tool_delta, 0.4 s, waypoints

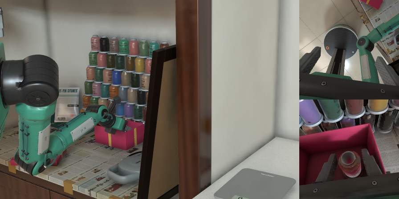R -125 713 1962, 49 58 65, 79 0 -61, 50. L -554 233 1594, 0 100 0, 99 0 13, 110. Camera 775, -1 28 96, 100 3 0

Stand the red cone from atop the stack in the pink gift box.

R574514446501500499502 L500500500500500500500
